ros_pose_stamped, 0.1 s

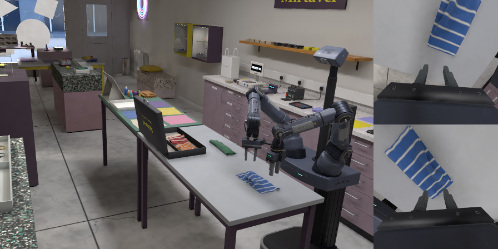R 482 -45 973, 0 0 -100, 82 -57 0, 38. L 487 175 983, 0 0 -100, -97 -25 0, 38. Base. Camera 1681 1518 1774, -43 -85 -30, -90 44 4
right_pose: {position: {x: 0.4821, y: -0.0446, z: 0.9725}, orientation: {x: -0.887, y: -0.462, z: 0.000, w: 0.002}}
right_gripper: {position: 0.0383}
left_pose: {position: {x: 0.4874, y: 0.1754, z: 0.9827}, orientation: {x: 0.792, y: -0.611, z: 0.001, w: 0.002}}
left_gripper: {position: 0.0382}
base: {forward: 0.0000, left: 0.0000, turn_left: 0.000}

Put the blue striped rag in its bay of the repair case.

right_pose: {position: {x: 0.4820, y: -0.0419, z: 0.9698}, orientation: {x: -0.895, y: -0.447, z: 0.001, w: 0.002}}
right_gripper: {position: 0.0503}
left_pose: {position: {x: 0.4858, y: 0.1797, z: 0.9830}, orientation: {x: 0.792, y: -0.611, z: 0.000, w: -0.002}}
left_gripper: {position: 0.0782}
base: {forward: 0.0000, left: -0.0001, turn_left: 0.000}
